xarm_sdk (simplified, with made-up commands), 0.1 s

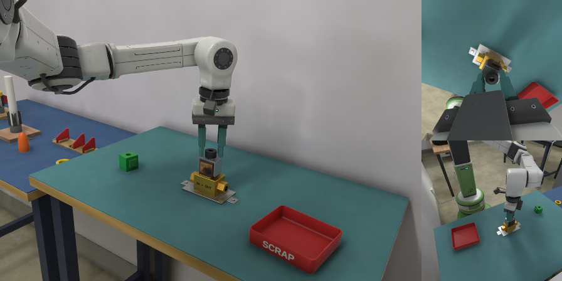R 859 55 113, 0 1 -100, 66 -75 0, 35. Camera 183 -419 460, 76 54 -36, 59 -81 5
arm.set_servo_cartesian([859.5, 54.8, 113.3, -179.8, -0.2, 41.1])
arm.set_gripper_position(316)

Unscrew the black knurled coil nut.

arm.set_servo_cartesian([858.7, 55.4, 113.0, -179.9, -0.2, 14.2])
